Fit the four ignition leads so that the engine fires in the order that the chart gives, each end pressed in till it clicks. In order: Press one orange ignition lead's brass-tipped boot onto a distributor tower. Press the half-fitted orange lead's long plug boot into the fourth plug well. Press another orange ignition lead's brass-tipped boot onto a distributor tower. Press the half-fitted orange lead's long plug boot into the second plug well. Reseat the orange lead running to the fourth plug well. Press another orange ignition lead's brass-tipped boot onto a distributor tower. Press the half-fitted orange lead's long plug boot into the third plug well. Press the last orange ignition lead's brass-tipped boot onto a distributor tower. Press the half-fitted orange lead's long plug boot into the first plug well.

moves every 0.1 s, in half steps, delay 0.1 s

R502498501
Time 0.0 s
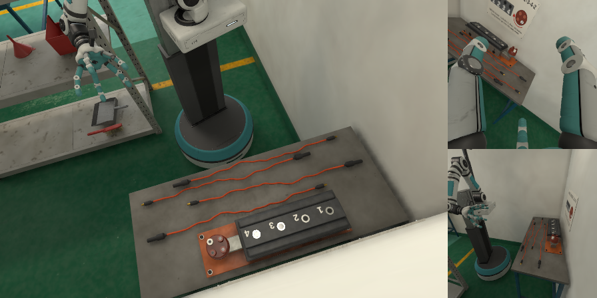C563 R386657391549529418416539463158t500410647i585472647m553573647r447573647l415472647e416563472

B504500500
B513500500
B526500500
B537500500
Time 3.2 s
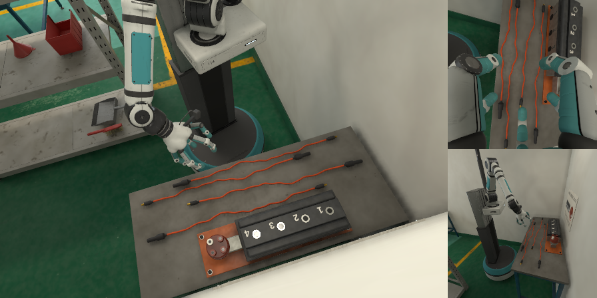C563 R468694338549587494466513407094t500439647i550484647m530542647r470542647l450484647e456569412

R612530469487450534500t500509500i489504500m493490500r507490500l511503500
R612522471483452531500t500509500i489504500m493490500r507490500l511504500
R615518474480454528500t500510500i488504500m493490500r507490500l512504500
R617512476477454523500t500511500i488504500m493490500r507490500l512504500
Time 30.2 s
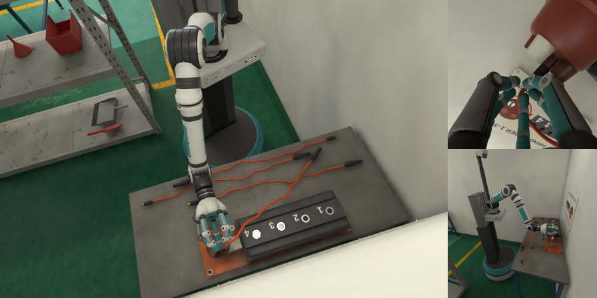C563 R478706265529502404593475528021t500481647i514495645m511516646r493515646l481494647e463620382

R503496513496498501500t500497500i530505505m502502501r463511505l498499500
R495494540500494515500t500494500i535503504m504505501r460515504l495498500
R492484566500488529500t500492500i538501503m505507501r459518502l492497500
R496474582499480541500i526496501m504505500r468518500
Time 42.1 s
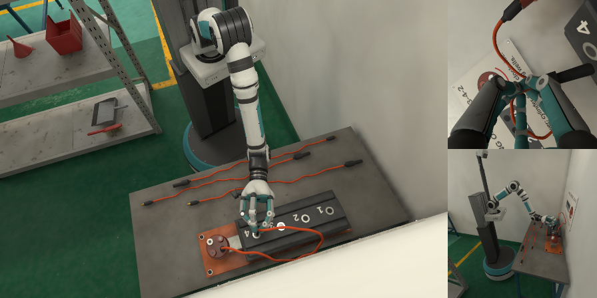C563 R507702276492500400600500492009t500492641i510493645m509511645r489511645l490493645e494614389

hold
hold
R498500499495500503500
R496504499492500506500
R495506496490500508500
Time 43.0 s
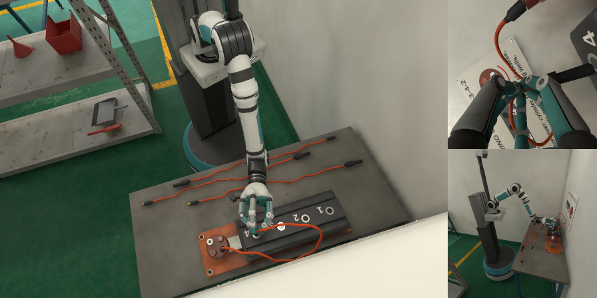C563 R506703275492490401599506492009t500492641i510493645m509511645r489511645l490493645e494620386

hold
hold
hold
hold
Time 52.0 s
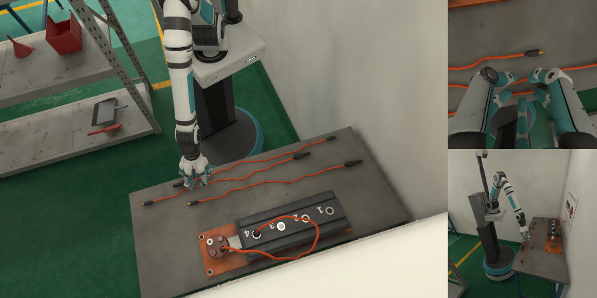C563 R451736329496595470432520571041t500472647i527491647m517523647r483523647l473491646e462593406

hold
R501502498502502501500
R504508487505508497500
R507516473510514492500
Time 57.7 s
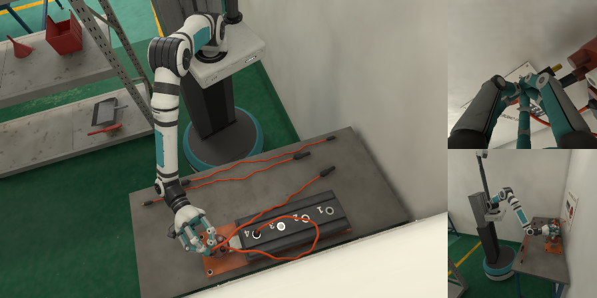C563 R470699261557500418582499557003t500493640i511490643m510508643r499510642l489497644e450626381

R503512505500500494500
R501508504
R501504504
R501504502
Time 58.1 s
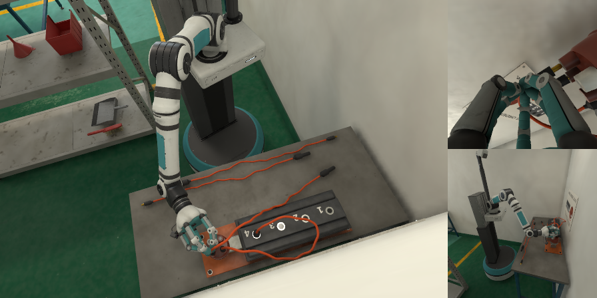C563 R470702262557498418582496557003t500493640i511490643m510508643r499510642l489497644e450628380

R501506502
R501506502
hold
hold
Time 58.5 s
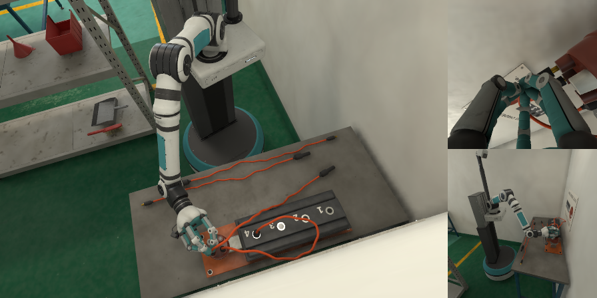C563 R470703262557497418582496557003t500493640i511490643m510507643r499510642l489497644e450629379

R499510504
R498520506
R499524504t500517487
R499524504
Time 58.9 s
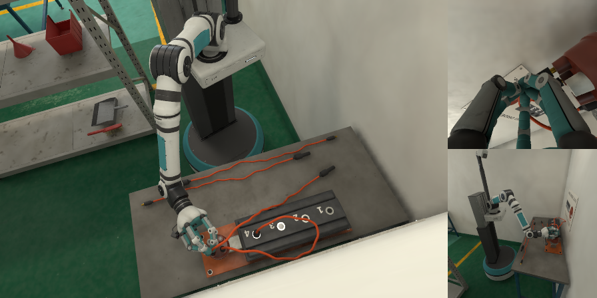C563 R470705262557497418582496557003t500493640i510489643m510507643r499510642l488497644e450630379

R501528504
R501530504
R499524502
R499522502
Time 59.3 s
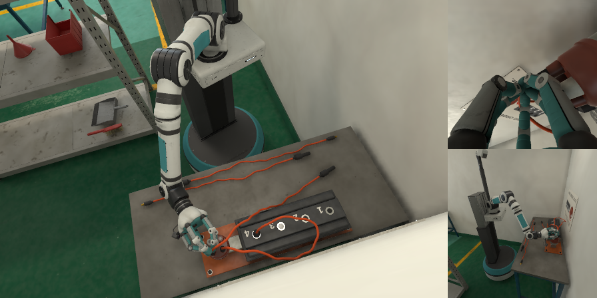C563 R470707262557496418582496557003t500494640i509489643m510507643r499510642l489497644e450632378

R501514502
R501504502
R499498502
R499496502
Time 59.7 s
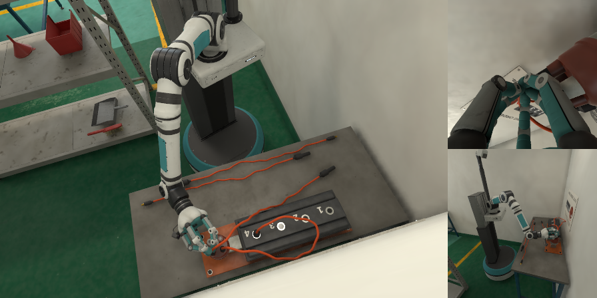C563 R470706262557496418582496557003t500494640i509489643m510507643r499510642l489497644e450632378

R499496502
hold
hold
Rt500514490i471514475m480477476r513476477l529509475
Rt500503498i485509489m488489490r505487491l515504489
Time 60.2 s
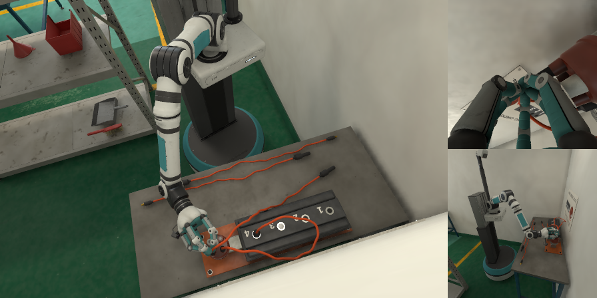C563 R470706262557497418582496557003t500493640i510489644m510507643r500510642l490497643e450630379

Rt500490504i503503500m499504500r494503501l497498500
Rt500485506i510500503m503510503r490509505l490496503
Rt500483507i511501503m503511504r488511506l488496504
Ri510503503m503510504r488510506
Rt500496502i509504503m501504502r488506504l496499502
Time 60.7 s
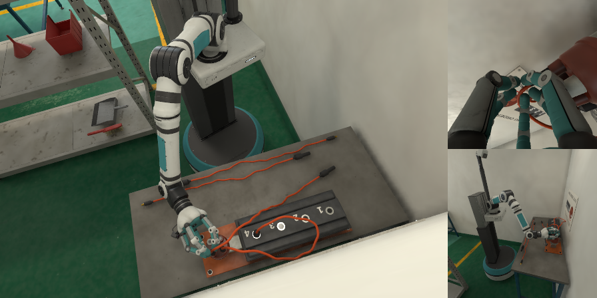C563 R470706262556498418582496557024t500479646i516488645m512516646r493517645l481493646e450630379

Rt500501500i509505502m500501500r489503502
Ri509505502m500499499l501501499
Ri510506502r491502502
Ri510507503
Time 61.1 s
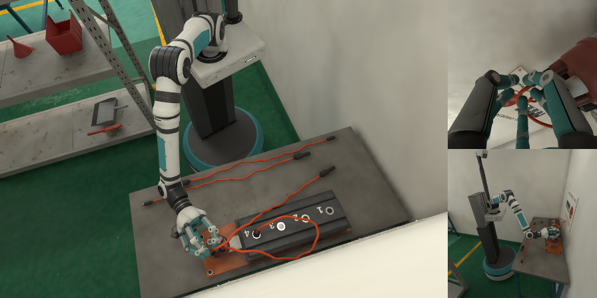C563 R470706262556498417582496556030t500478647i518490645m513518647r486520647l479493647e450630379

Ri511507503r494500502
Ri511508502
Ri511508503r496499501
R505500505t500499499i512508502m501501500l499499500
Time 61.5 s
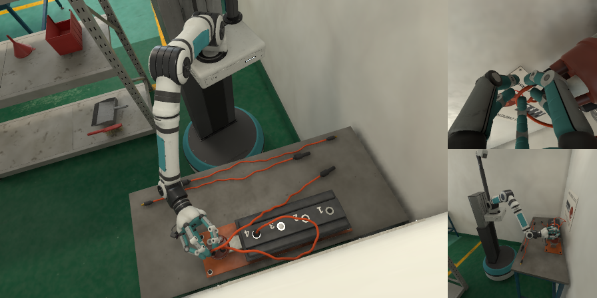C563 R469706262556498417583496556031t500478647i520491646m513518646r484521648l479494646e450630379

R496498524502498509500t500495500i515507502m503504501r494502500l495498501
R481494547502498521500t500494499i517506501m503505500r493503499l494498500
R479486569499492535500t500495500i516506501r494504499
R488476580495486548500i505499500r501502499l497499500
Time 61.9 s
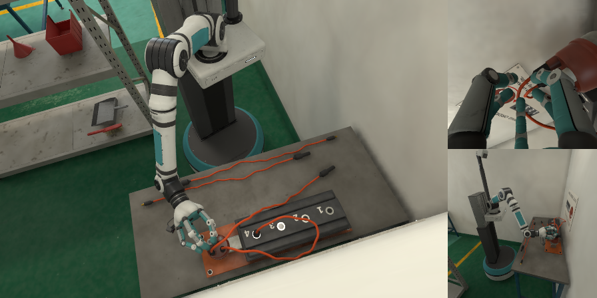C563 R466705270558506419581509559041t500473646i535497648m516522646r479523647l475492646e448622384

R501476571489480555500i494495499m501501500r504500499
R515480558484472560500i491495499r505499500
R525484546481468561500i492496499
R530484541480466559500
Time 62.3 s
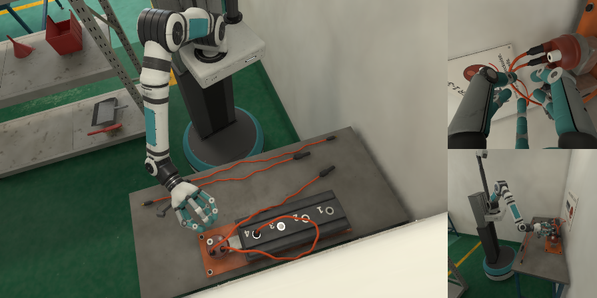C563 R468701283564523427560543567041t500472646i530492647m516523646r482523647l473491646e447611391

R533486540478462556500
R536488537476462556500i499500500
R536490535475460553500
R539490533474458551500
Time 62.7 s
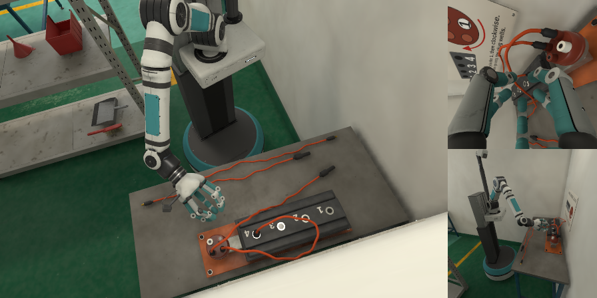C563 R477700292570542442509575565040t500472646i527491647m516523646r483523647l473491646e452601398

R539492531474458549500
R541492532474458549500
R545492531473454546500
R545494531473452545500
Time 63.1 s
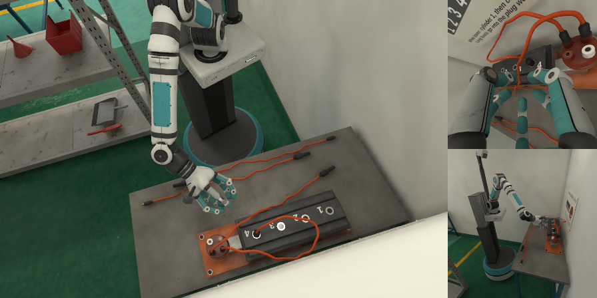C563 R486699299568557455460581543040t500472646i527491647m516523646r483523647l473491646e458596403

R544496529474454543500
R546496529472452542500
R548498530472450540500
R550498528473448538500
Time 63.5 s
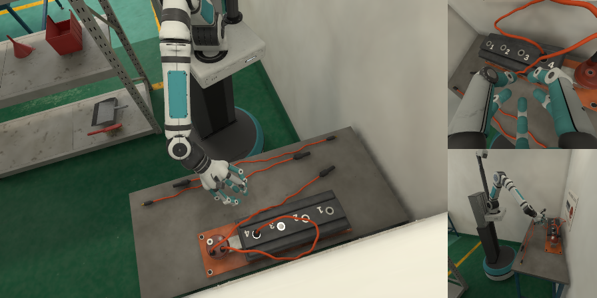C563 R496699306562570465426568504040t500472646i527491647m516523646r483523647l473491646e464592407

R550500528473448536500
R550500528473448536500
R553500527474446534500
R553500527474444534500
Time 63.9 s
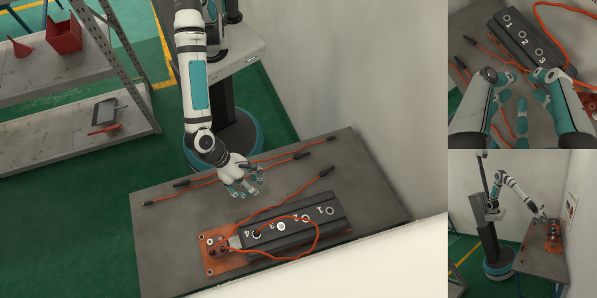C563 R507700312554580474418541460040t500472646i527491647m516523646r483523647l473491646e471590411

R553504527475444532500
R555504527473444530500
R555504526473444530500
R557506528476442529500
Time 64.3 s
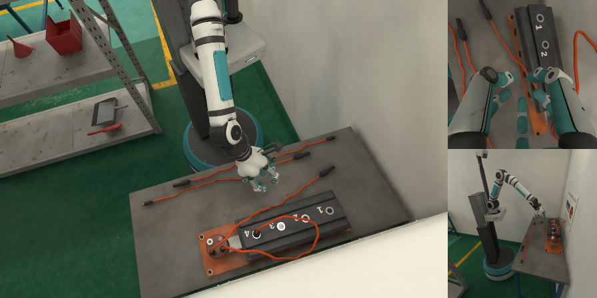C563 R519701317544587477439510422040t500472646i527491647m516523646r483523647l473491646e477588414

R559508529476442527500
R559508527476442527500
R559510527476440527500
R562512525477440525500
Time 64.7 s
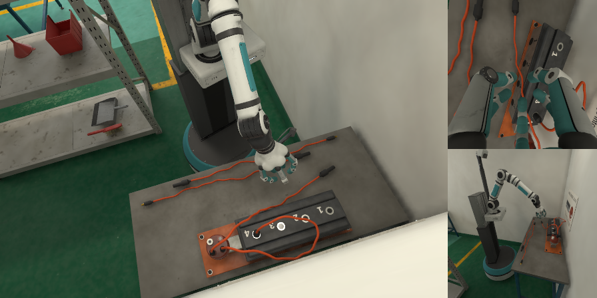C563 R531703323536591479475487404040t500472646i527491647m516523646r483523647l473491646e482588416

R563514526477440525500
R563516526477438523500
R565518526477438523500
R568520523477440523500
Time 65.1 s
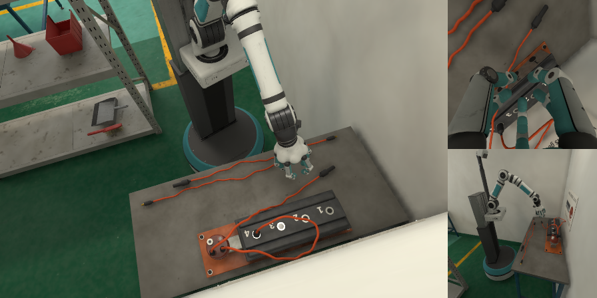C563 R547708329528593477531468410040t500472646i527491647m516523646r483523647l473491646e491590416

R570526523478438521500
R573534522478438521500
R576544519480442519500
R575552514483446518500
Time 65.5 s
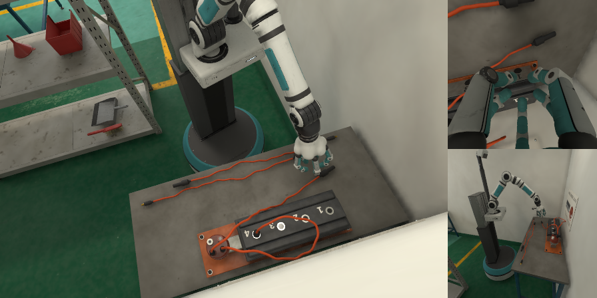C563 R562714333524593474569464437040t500472646i527491647m516523646r483523647l473491646e498593416

R559556506488458513500
R536552497493472509500
R516532496496486505500
R502508499
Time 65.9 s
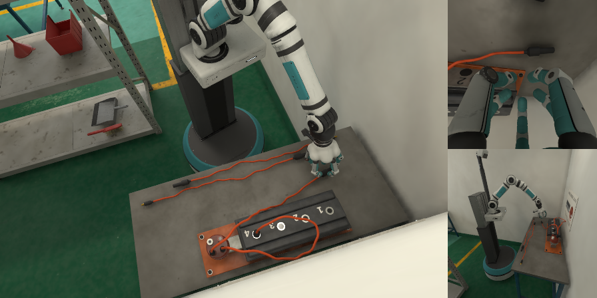C563 R574726333523594473587468462040t500472646i527491647m516523646r483523647l473491646e508601411

hold
hold
hold
hold
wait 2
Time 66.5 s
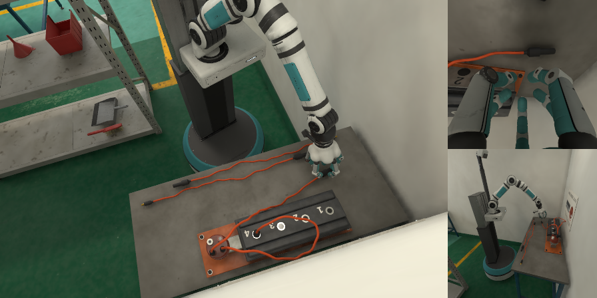C563 R574727333522594473587468463040t500472646i527491647m516523646r483523647l473491646e509602410

R496498499
hold
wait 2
R495514503506508502500
R493530502515520504500
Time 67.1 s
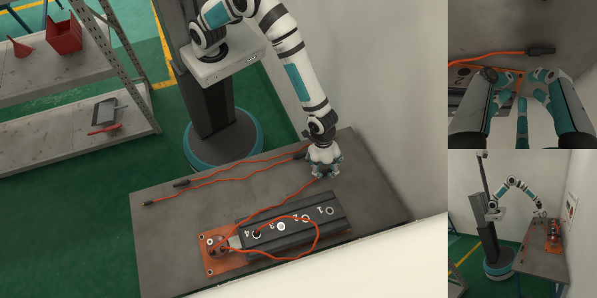C563 R574727333522594473587469462040t500472646i527491647m516523646r483523647l473491646e510603409

R494538500521530506500
R491540502523538506500
R491540502525544507500
R491542502525546509500
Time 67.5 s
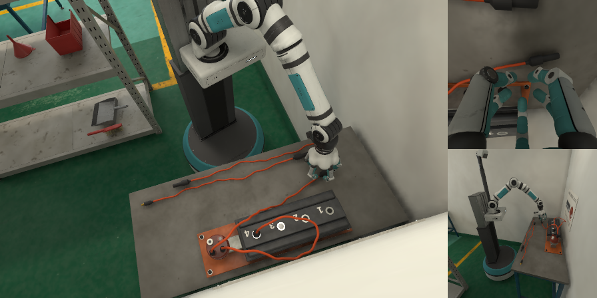C563 R572736334512598485575481437040t500472646i527491647m516523646r483523647l473491646e514612403

R491552502523544513500
R493558502519540514500
R496550501512524508500
R498534501
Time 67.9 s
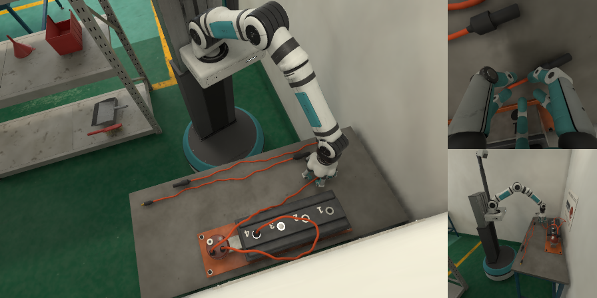C563 R571747334501600498554498416040t500472646i527491647m516523646r483523647l473491646e518622398

R496522501
R496516501t500501500i498501500m499499500r502498500l501501500
R498508499t500505500i495502500m497496500r504495500l505502500
Rt500508500i492503500m495493500l508503500
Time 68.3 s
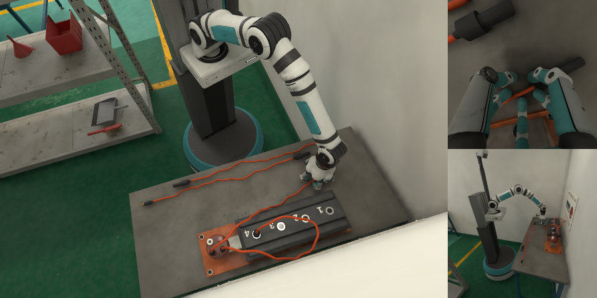C563 R570753334500600500551500414040t500472646i526491647m516523646r484522647l473491647e519627396

Rt500510500i495502500m494492500r503495500l507502500
Rt500505500i494502500m497496500r503495500l505501500
Rt500500499i498501499m499499499r501498499l501500499
Rt500506497i488504495m494491495r507491495l511504495
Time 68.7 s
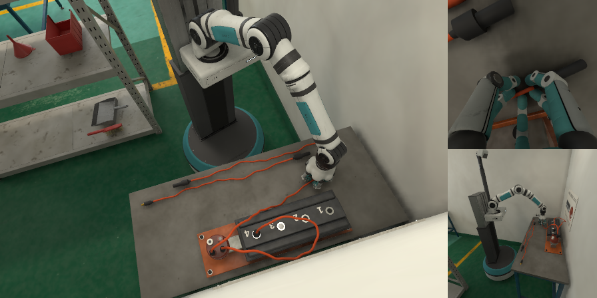C563 R571754334500600500551500414023t500482646i519494647m512516647r488516647l480493647e520627396

Rt500513493i481506489m488483489r512484489l520507489
Rt500520488i473509481m483477481r517477481l528510481
Rt500518488i471511477m481475478r520475477l529511478
Rt500509494i477511483m484481483r516480482l524510483
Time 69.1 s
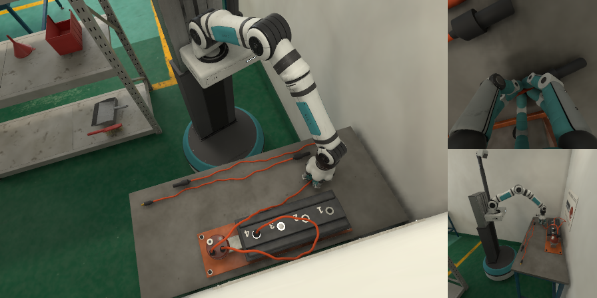C563 R571754334500600500551500414010t500492641i513492644m510511644r490511645l486494645e520627396

Rt500516488i469514472m478474472r522473471l531513472
Rt500515489i472514475m479475474r521474473l527514475
Rt500510494i478512483m483480483r517479481l521511483
Rt500504498i486509490m488487490r513485489l514509490
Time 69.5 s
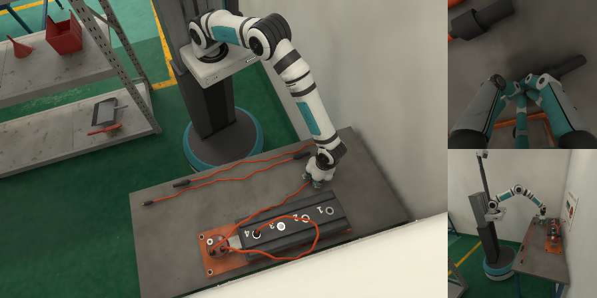C563 R571754334500600500551500414008t500492640i510492643m510510643r490511644l490493643e520627396

Rt500503499i488508492m489489492r511488491l511508492
Rm489488491r511487490
R498492501498500499500i487509491l512508491
R498470501493496502500t500504498r512487489
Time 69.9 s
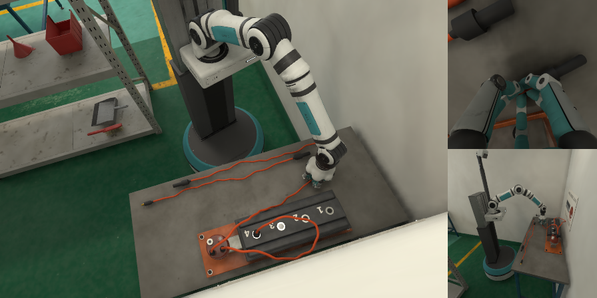C563 R571754334500600500551500414009t500492641i510492644m510510644r490511645l490493644e520627396

R496442501486492505500l513508491
R492418500475486508500
R486408498468478512500m488487490
R481410495461472512500t500505497i484510489m487486489r513485488l515509489
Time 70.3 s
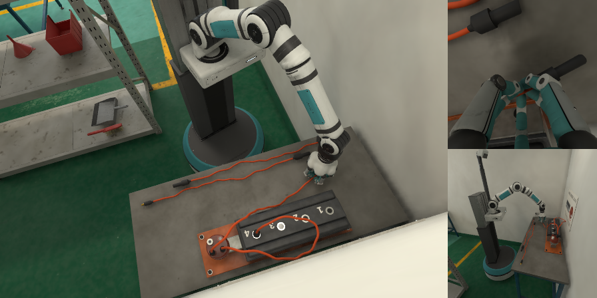C563 R570743334497599489557492418009t500492641i510492644m510510644r490511645l490493644e518617402

R478420490459470514500
R475428485458468516500t500508495i481511485m485483485r516482484l518510485
R472432482458466516500t500511493i478512482m483479482r518479480l522511482
R468438479463466515500t500513491i474513478m481477478r520476476l525513478
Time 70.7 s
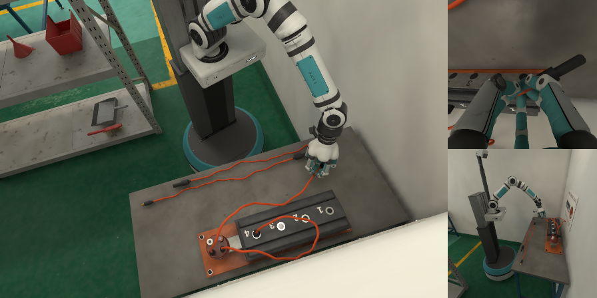C563 R565724331494591458575477439009t500492641i510492644m510510644r489511645l490493644e513603413

R469444477464466517500t500516489i471514474m479474475r522473473l528514475
R470450473464468519500t500515490i472513475m480475476r521474474l527513476
R471454471465470522500t500515489i471514474m479474475r522473473l528513475
R470458467465474523500t500513491i474513478m481477478r520476476l525512478
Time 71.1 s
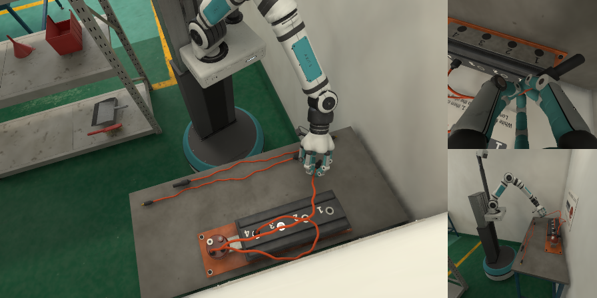C563 R559712325498575434591474468008t500493641i510493644m509510644r490511645l490494644e508595419

R469462462460476526500t500515489i471513474m480474475r522473473l528513475
R470466459458476526500t500518487i469514470m478472470r524471468l530514471
R473472455454478525500
R477478448451480520500
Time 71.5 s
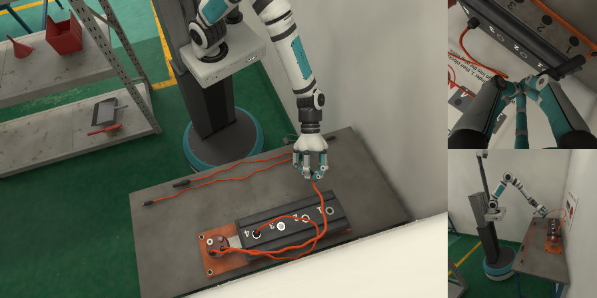C563 R552702314501549413599488495008t500493641i510493644m509510644r489511645l491494644e506595417

R479484440450478515500
R484494429452480510500
R489504420456482502500
R497512429463486498500
